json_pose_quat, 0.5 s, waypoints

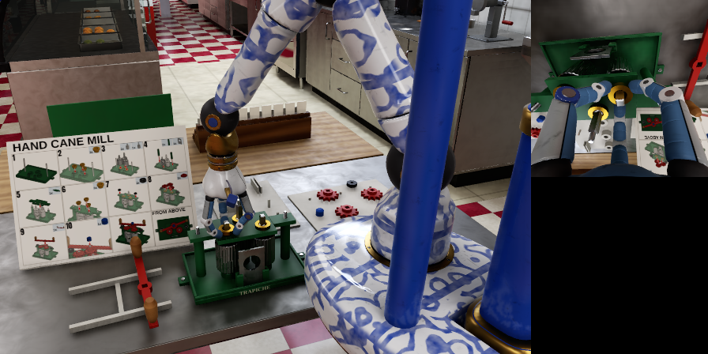R 360 218 135, 0 -1 -100, 76 65 0, 27, tips 0 -20 146, 19 11 146, -19 11 146. Base. Camera -417 630 689, 75 -49 -44, -55 -83 -1
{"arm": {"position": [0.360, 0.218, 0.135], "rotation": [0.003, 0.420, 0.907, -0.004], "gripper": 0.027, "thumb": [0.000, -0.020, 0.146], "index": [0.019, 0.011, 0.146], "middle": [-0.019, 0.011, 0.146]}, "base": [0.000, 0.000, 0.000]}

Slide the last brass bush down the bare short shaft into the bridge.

{"arm": {"position": [0.360, 0.218, 0.134], "gripper": 0.032, "thumb": [0.000, -0.023, 0.146], "index": [0.021, 0.013, 0.146], "middle": [-0.020, 0.012, 0.146]}}
